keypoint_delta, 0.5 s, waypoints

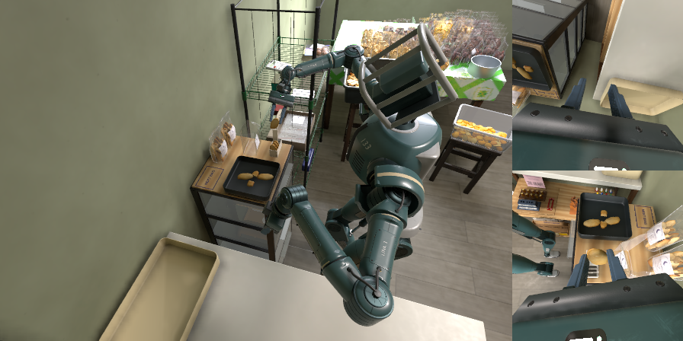R 24 812 1031, -31 70 -65, -95 -28 15, 33. L -29 826 499, -39 91 14, -34 0 -94, 42. Base. Camera 1874, -6 74 67, 100 8 0

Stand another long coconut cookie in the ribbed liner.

R491517511516474474524504487 L500500500501501501501501501 B500500500
